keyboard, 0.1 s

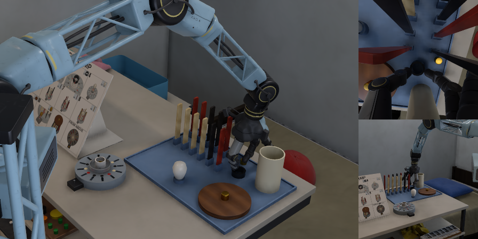R 246 992 1455, -10 99 8, 68 1 73, 30, tips 0 -28 176, 30 122 159, 0 26 178, -30 122 159. Base. Camera 1053, 3 51 86, 100 -5 0

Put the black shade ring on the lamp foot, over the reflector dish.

> f2
